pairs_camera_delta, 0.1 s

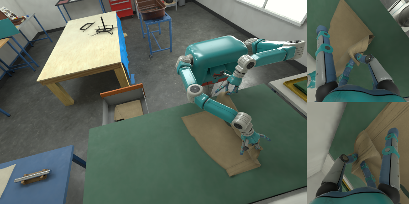R 570 250 783, 60 72 36, -6 -41 91, 1, tips 0 -6 123, 84 0 118, 0 8 122, -75 0 122. L 488 -67 932, -18 74 65, -22 -68 70, 1, tips 0 0 122, 85 0 118, 0 -15 122, -83 0 119. Base. Camera 1190, -12 -64 -76

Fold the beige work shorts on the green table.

R: position x=-17 y=+8 z=+3 grip=-1 thumb thumb_x=+0 thumb_y=+25 thumb_z=-19 index index_x=+1 index_y=+0 index_z=+0 middle middle_x=+0 middle_y=-32 middle_z=-27 ring ring_x=+0 ring_y=+0 ring_z=+0 | L: position x=-19 y=+10 z=+2 rotation rx=+0.6 ry=-1.2 rz=+0.9 grip=-1 thumb thumb_x=+0 thumb_y=-21 thumb_z=-17 index index_x=+0 index_y=+0 index_z=+0 middle middle_x=+0 middle_y=+32 middle_z=-24 ring ring_x=-2 ring_y=+0 ring_z=-2 | base forward=+0 left=+0 turn_left=+0.0
